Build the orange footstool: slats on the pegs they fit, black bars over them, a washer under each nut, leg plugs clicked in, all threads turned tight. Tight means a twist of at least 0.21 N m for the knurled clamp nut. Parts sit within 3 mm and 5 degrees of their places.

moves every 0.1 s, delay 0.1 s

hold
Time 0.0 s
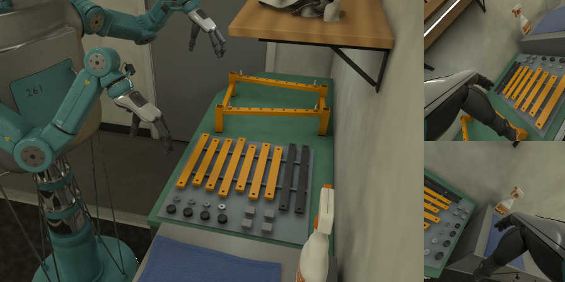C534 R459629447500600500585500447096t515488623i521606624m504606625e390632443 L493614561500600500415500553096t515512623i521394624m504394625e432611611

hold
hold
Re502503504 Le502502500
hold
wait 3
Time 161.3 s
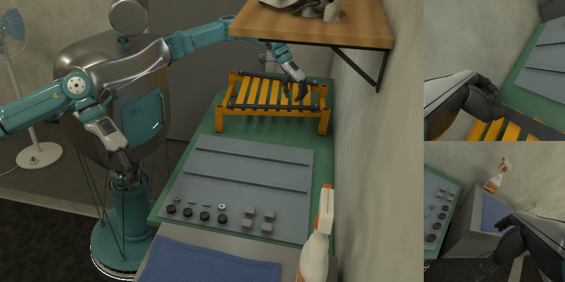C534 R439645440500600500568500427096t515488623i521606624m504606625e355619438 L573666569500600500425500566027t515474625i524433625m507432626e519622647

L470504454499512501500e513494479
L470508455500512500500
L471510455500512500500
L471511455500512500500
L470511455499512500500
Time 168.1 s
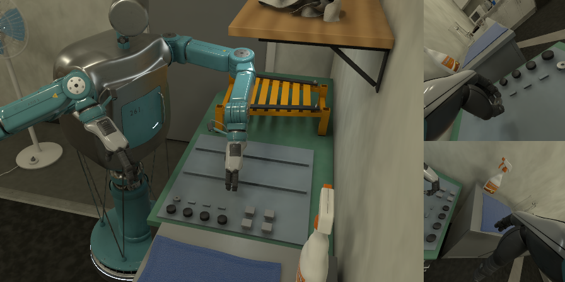C534 R440645440500600500568500427096t515488623i521606624m504606625e355619438 L517688479500600499500501600014t515468624i524438625m506440626e528628576

L536488541500492500500e514492543
L536488541500492500500e510491543
L536487541501493500500
L536488541501493501500
L536489541501492501500
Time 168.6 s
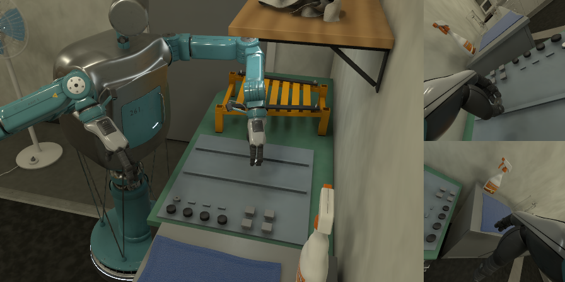C534 R439644440500600500568500427096t515488623i521606624m504606625e355619438 L536682501500600500487500599014t515468624i524438625m506440626e533624599

L536488541500492500500
L536487540500492500500e498494535
L536488540501493500500e497495531
L537488541501493500500e495495531
L537488541500492500500
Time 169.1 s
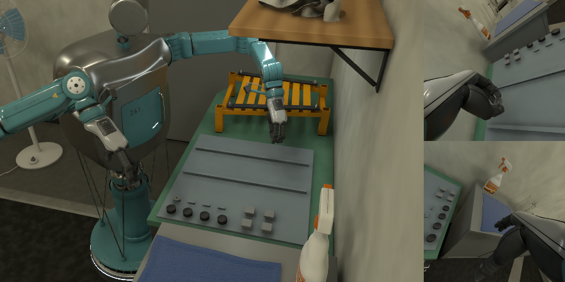C534 R439645440500600500568500427096t515488623i521606624m504606625e355619438 L555675523500600500472500596014t515468624i524438625m506440626e532622618

L536488541500492500500
L536489541500492500500
L536488541501492500500
L536488541501493500500
L537488540500493500500e494496514
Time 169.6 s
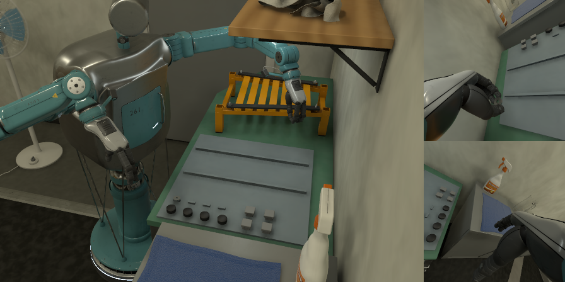C534 R440645440500600500568500427096t515488623i521606624m504606625e355619438 L573669543500600500460500592014t515468624i524438625m506440626e529622628

L537491541500492500500
L537493541500492499500
L534495539501493499500
L530497534501493500500
L525499528500494500500
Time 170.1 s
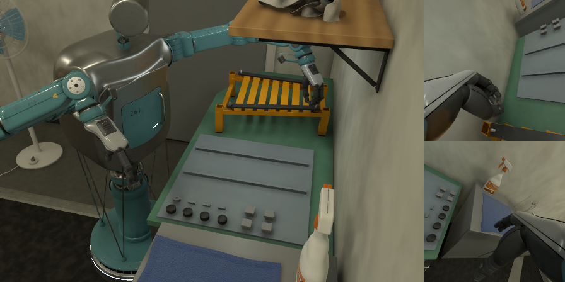C534 R439645440500600500568500427096t515488623i521606624m504606625e355619437 L594664567500600500447500585014t515468624i524438625m506440626e528622633

L519502521500496500500
L513505514501497500500
L506507507
L502507502
L501505500500500499500
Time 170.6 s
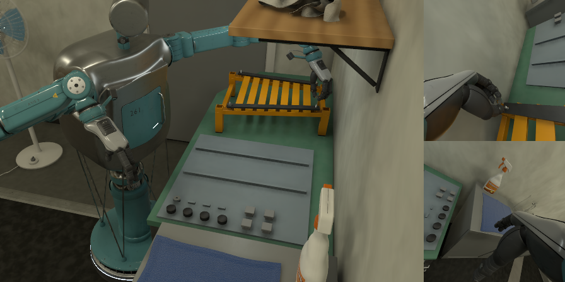C534 R440645440500600500568500427096t515488623i521606624m504606625e355619437 L601666576499600500442500581014t515468624i524438625m506440626e528623632

L500502500
L500501500
hold
hold
Lt501492498i498504499
hold
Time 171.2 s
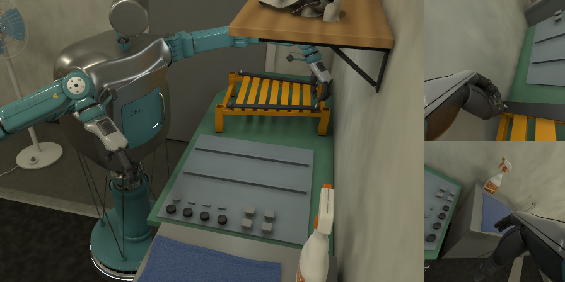C534 R440645440500600500568500427096t515488623i521606624m504606625e356619437 L602668576500600500442500581014t515468624i524438625m506440626e528624632

hold
L499504501
L499507501
L499509501
L499509501
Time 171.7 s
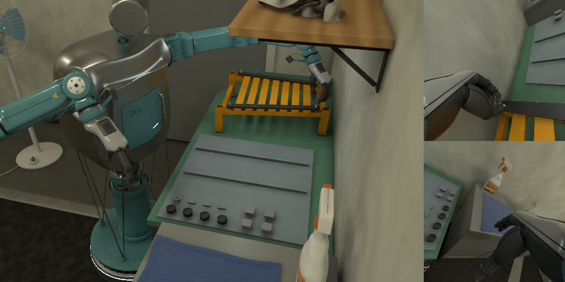C534 R440645440500600500568500427096t515488623i521606624m504606625e356619437 L601670576500600500442500581014t515468624i523438625m506440626e528625633

L500508501
L500506500e500499500
L500505500e501498499
L501503499
L501503500
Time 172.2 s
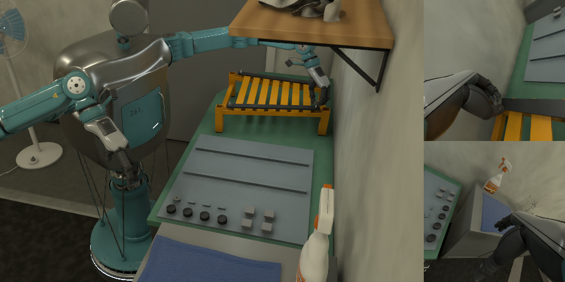C534 R440645440500600500568500427096t515488623i521606624m504606625e355619438 L601673576500600500442500581014t515468624i523438625m506440626e528625633

hold
L500501500
L500501500
hold
hold
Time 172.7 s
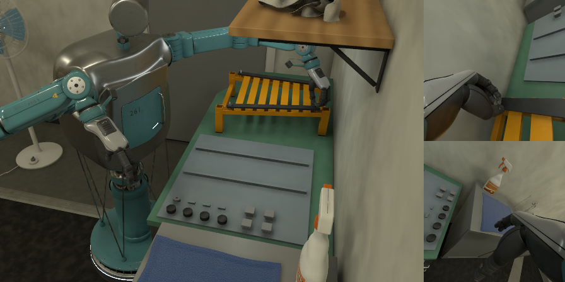C534 R440645440500600500568500427096t515488623i521606624m504606625e355619438 L601674576500600500442500581014t515468624i523438625m506440626e528625633

hold
L499502500
L499505500t500494498i500503499m500503498
Lt500498500i500501500m500501500
Lt500501500i500499500m500499500
Lt500501500i500498500m500498501
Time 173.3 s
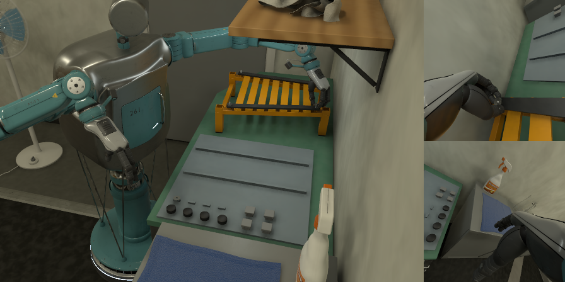C534 R439645440500600500568500427096t515488623i521606624m504606625e355619438 L601675576500600500442500581015t515469625i523438625m506440625e528626633

Lt500501500i500498500m500497501
Lt500502500i500497500m500496501
Lt500506499i500494500m500491500
Lm500490500
Lt500504500i500497500m501490500
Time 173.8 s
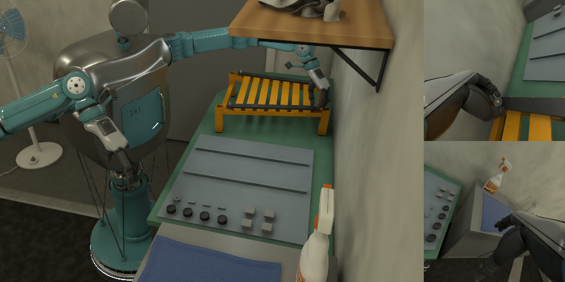C534 R439645440500600500568500427096t515488623i521606624m504606625e355619438 L601675576500600500442500581026t515474624i523431625m506434625e528626633

Lm501492500
Lm501499500
Lm500503500
L500498500t501499500i500501501m500502501
L500492500t501498499i500499500m500499500
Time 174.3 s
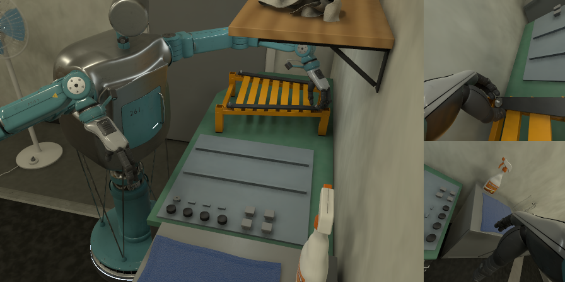C534 R440645440500600500568500427096t515488623i521606624m504606625e355619438 L601675576500600500442500581030t515475625i523431625m507430625e528626633

L499486499t501494499i500501500m500501500
L494482495500501500500t500499500m500503500
L487480490500503500500t500498500i500502500m500502500
L477486483500505500500t500495499i500504499m500503499
L469493477500506500500t500502500i500501500m500501500
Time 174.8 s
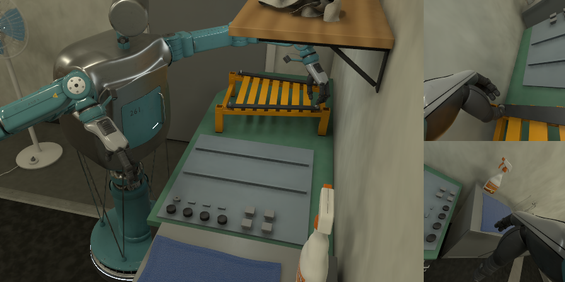C534 R440645440500600500568500427096t515488623i521606624m504606625e355619438 L596667572501600500445500584024t515471624i523433625m507431625e527623635

L462497471500507501500
L458498468500508501500i500498501e497495505
L456501467500508500500
L455503466499509500500
L455507466500509501500
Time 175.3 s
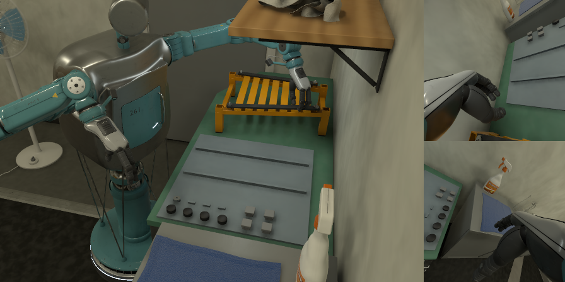C534 R439645440500600500568500427096t515488623i521606624m504606625e355619438 L573667555501600500458500591027t515474624i523432626m507432625e525622637

L456509466500509501500
L456510467500508501500e505499489
L456509467500508500500e506497486
L456509467499509500500e507498482
L456510467499509501500
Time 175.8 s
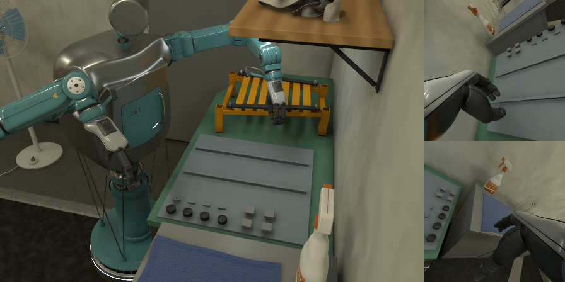C534 R439645440500600500568500427096t515488623i521606624m504606625e355619437 L552671538501600500471500596027t515474624i523432626m507432625e528621633

L456509467500509501500
L456509467500509500500
L456510466500508500500
L456510467500508500500e506500464
L456509467499509500500e504500461
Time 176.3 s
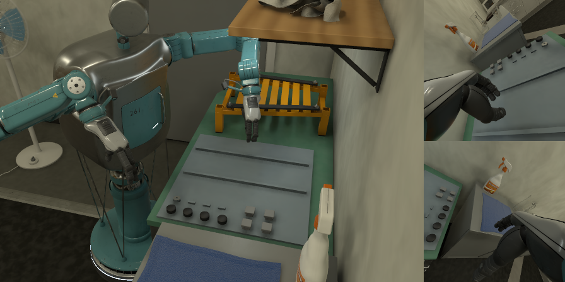C534 R440645440500600500568500427096t515488623i521606624m504606625e355619438 L526677518500600501488499599027t515474624i523432626m507432625e533622614

L456509467499509500500e503502460
L456510467500508501500e501504457
L456509467500508500500e498505456
L456508467499509500500e494505454
L456509467499509500500
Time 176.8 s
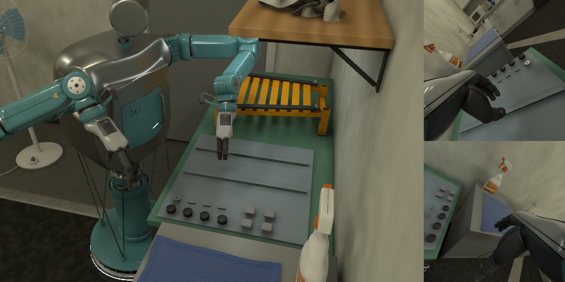C534 R440645440500600500568500427096t515488623i521606624m504606625e356619437 L504681502500600501503499600027t515474624i523432626m507432625e533623596

L456510467500508500500
L456509467500508500500
L456509467499508501500e482507456
L459509468499508500500
L464512473499507500500
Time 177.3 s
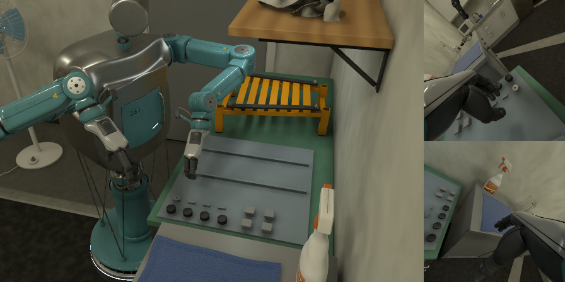C534 R439645440500600500568500427096t515488623i521606624m504606625e356619437 L478687483500600500520499598027t515474624i523432626m507432625e524628566

L470516478499506500500
L481520486499504500500
L491521493
L497517498
L500512500500500500500
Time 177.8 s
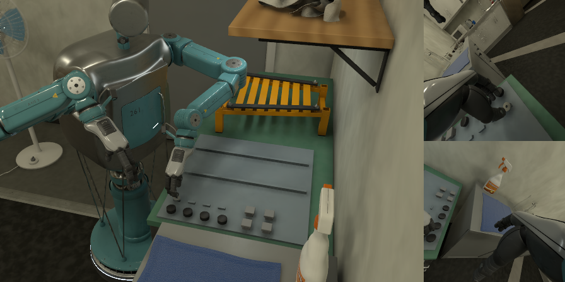C534 R440645440500600500568500427096t515488623i521606624m504606625e356619437 L469696476500600500526500597027t515474624i523432626m507432625e517635558

L500507500
L500504500
hold
L500501500
hold
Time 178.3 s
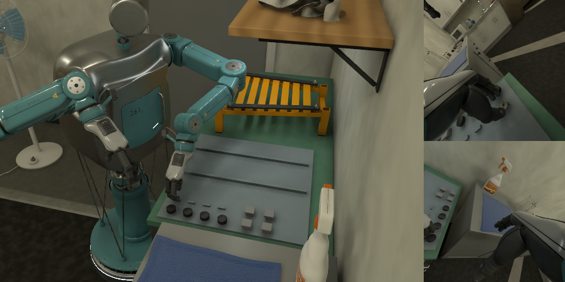C534 R440645440500600500568500427096t515488623i521606624m504606625e355619437 L469699476500600500526500597027t515474624i523432626m507432625e517636557

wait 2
L500506500
L500512500e498504499
L500513500
L500510500
L500507500
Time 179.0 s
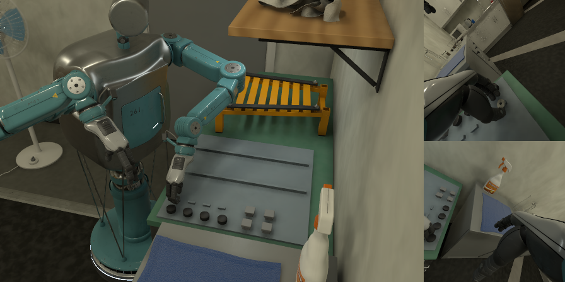C534 R440645440500600500568500427096t515488623i521606624m504606625e355619438 L469703476500600500526500597027t515474624i523432626m507432625e516638557

L500504500
L500502500
hold
Lt500498500i500504500m500503500
Lt500495500i500506500m500505500
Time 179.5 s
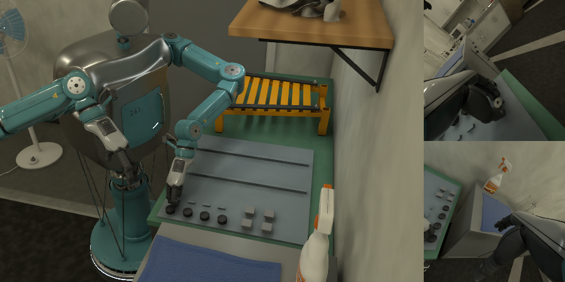C534 R440645440500600500568500427096t515488623i521606624m504606625e355619438 L469705476500600500526500597027t515474624i523432626m507432625e516639557

Li500506500m500505500
Lt500496500i500506500m500505500
Lt500497500i500506500m500505500
Lt500501500i500501499m500505500
L500501500t500499500i500503499m500501500
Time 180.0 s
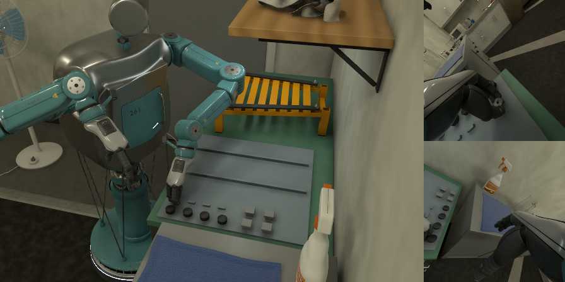C534 R439645440500600500568500427096t515488623i521606624m504606625e355619438 L469704476500600500526500597016t515471625i524440626m507440626e516639557

Lt500494499i500503499m500501499
Lt501490497i499505499m500502498
Li499504499
Lt501491498i499505499m499504499
hold
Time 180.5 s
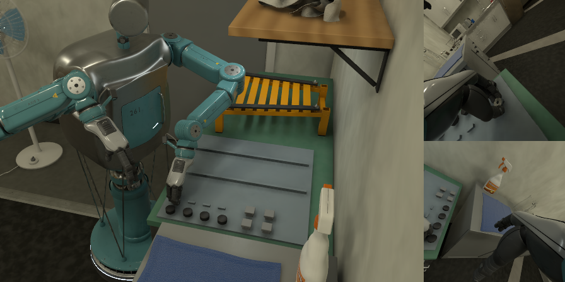C534 R440645440500600500568500427096t515488623i521606624m504606625e355619438 L469705476500600500526500597015t515470624i524440626m507440625e516639557

Li499506498
L500499500
L500491500
L501480501
L503471506
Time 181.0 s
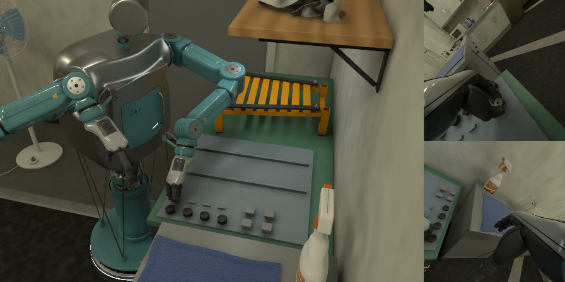C534 R440645440500600500568500427096t515488623i521606624m504606625e355619438 L469701476500600500526500597015t515470624i524441626m506441625e517637558

L506467514
L513472526e518479523
L518480537e522482534
L521484544e523486542
L522484548501499500500e521488547
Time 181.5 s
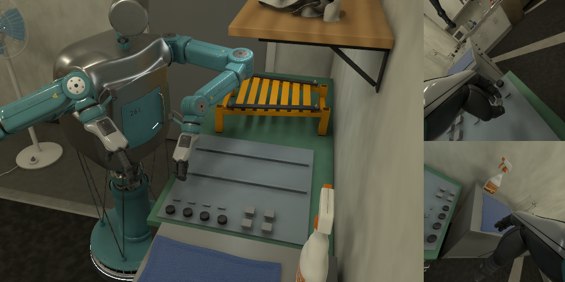C534 R440645440500600500568500427096t515488623i521606624m504606625e355619438 L475688489500600499526500597015t515470624i524441626m506441625e524629567

L523485549e518489551
L523485549501499500500e515488555
L523485550e510488558
L524485550501499501500e505489561
L524485549e500490563
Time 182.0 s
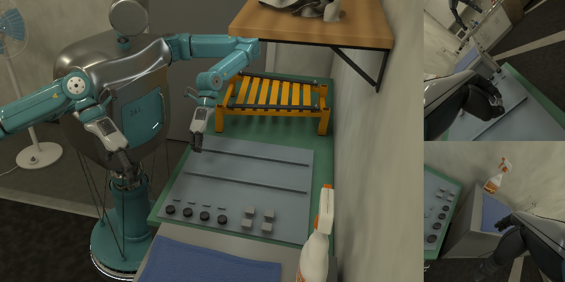C534 R440645440500600500568500427096t515488623i521606624m504606625e355619438 L489679518500600499524501597015t515470624i524441626m506441625e533622603

L523485549e494492564
L523485549501499500500e488496565
L523485550e481498564
L523485550
L523485549
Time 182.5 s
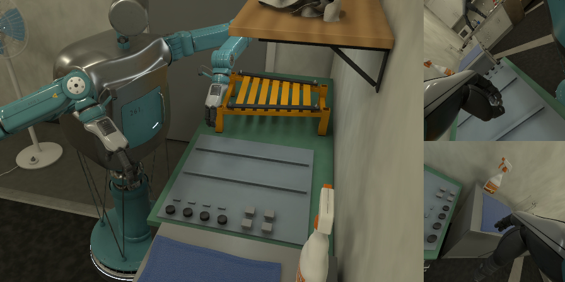C534 R440644440500600500568500427096t515488623i521606624m504606625e355619438 L501670544500600499522501597015t515470624i524441626m506441625e525620638

L522487550501499500500
L521489552
L518492553
L516496554501499500500
L515499555e452516536
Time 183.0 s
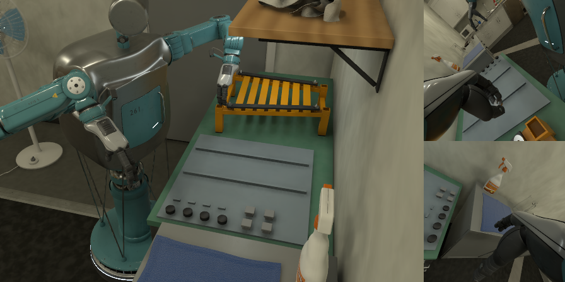C534 R440645440500600500568500427096t515488623i521606624m504606625e355619438 L511665572500600499521500598015t515470624i524441626m506441625e503626664

L515500556e454518530
L515500556e457517523
L515499555501499500500e460513517
L514499555e465511512
L514500556501499501500e471509508
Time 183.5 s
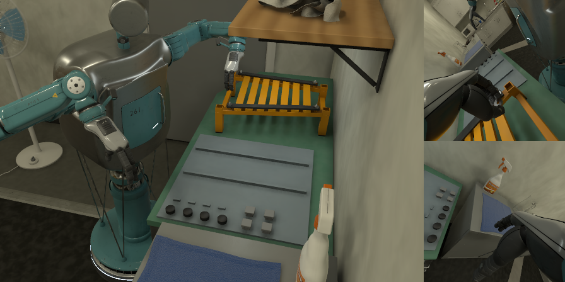C534 R439644440500600500568500427096t515488623i521606624m504606625e355619438 L518665601501600499519501598015t515470624i524441626m506441625e480634676

L515500556e476507506
L515500556501499500500e482505503
L515499556e487503502
L515499555501499500500e493501501
L515500555e496499501
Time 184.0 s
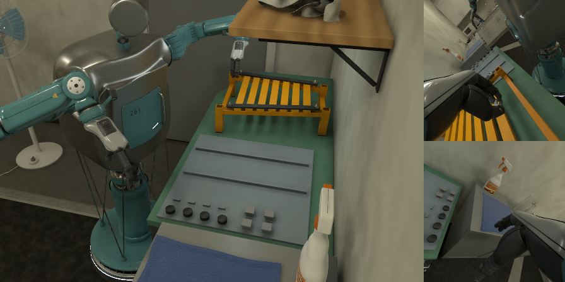C534 R439645440500600500568500427096t515488623i521606624m504606625e355619437 L526664631500600499518501598015t515470624i524441626m506441625e471637678

L514500555501499500500e499492501
L513500550e500483502
L511500543e504481501
L509502534e504483500
L508504525e504485500
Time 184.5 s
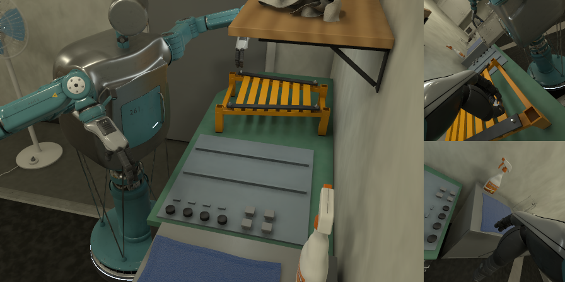C534 R439645440500600500568500427096t515488623i521606624m504606625e356620437 L532665655500600499517501599015t515470624i524441626m506441625e471630678

L505506515501499500500
L501508508
L501507502
L501504500
L500502500
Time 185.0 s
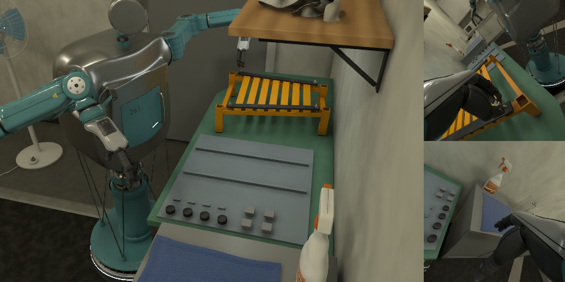C534 R440645440500600500568500427096t515488623i521606624m504606625e355619438 L533667659500600500516500599015t515470624i524441626m506441625e472628678

hold
hold
hold
L500504500
L499508500
L499509500
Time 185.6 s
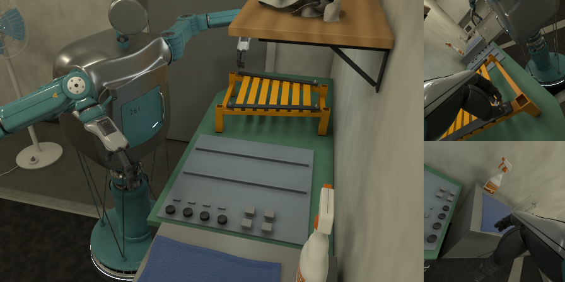C534 R439645440500600500568500427096t515488623i521606624m504606625e355619438 L533669659500600500516500599015t515470624i524441626m506441625e471628678

L500508500
L500508500
L500507500
L500504499
L501503499
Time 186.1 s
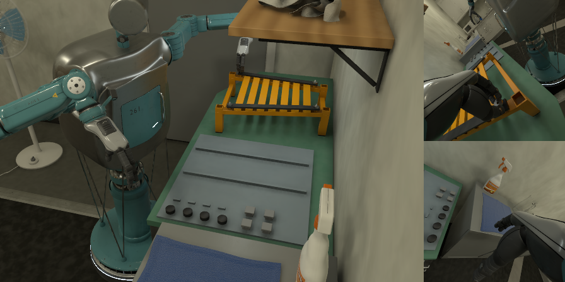C534 R440645440500600500568500427096t515488623i521606624m504606625e355619438 L533673659500600500516500599015t515470624i524441626m506441625e471629678

hold
L500502500
hold
L500501500
hold
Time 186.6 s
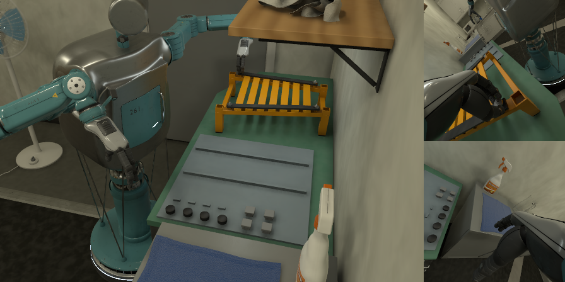C534 R440645440500600500568500427096t515488623i521606624m504606625e355619438 L533674659500600500516500599015t515470624i524441626m506441625e471629678

hold
hold
L500502500
L500505500t500493498i499504499m500502499
Lt500498500i500501500m500501500
Lt500501500i500499500m500499500
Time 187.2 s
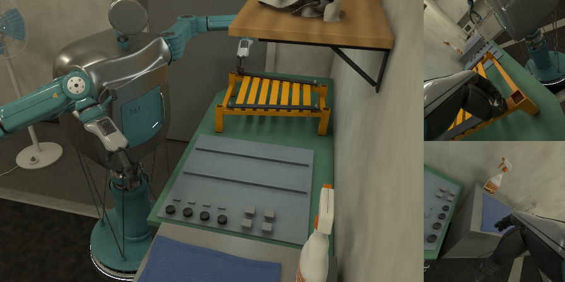C534 R439645440500600500568500427096t515488623i521606624m504606625e355619438 L533675659500600500516500599015t515470624i524440626m506441625e471629678

Lt500501500i500499500m500498501
Lt500501500i500498500m500497501
Lt500502500i500497500m500496501
Lt500505500i500493500m500490501
Li500493500m500488501
